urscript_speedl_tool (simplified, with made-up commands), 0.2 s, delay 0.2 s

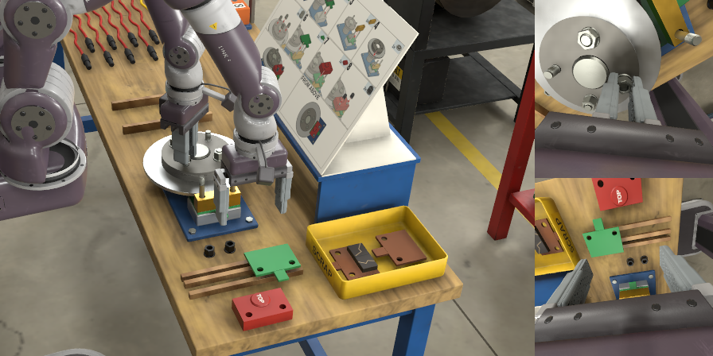R 24 909 1152, 0 100 0, -93 0 -36, 94. L -102 962 1383, 0 100 0, -43 0 -90, 19. Base. Camera 1070, 3 59 81, 100 -6 0

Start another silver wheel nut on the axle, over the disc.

right: speedl(in_tool([0.000, 0.000, 0.000, 0.00, 0.00, 0.00]), a=5)
right: rq_move(1)
left: speedl(in_tool([0.006, -0.002, -0.013, 0.00, 0.02, 0.00]), a=5)
left: rq_move(254)
set_base([0.000, 0.000, 0.00])
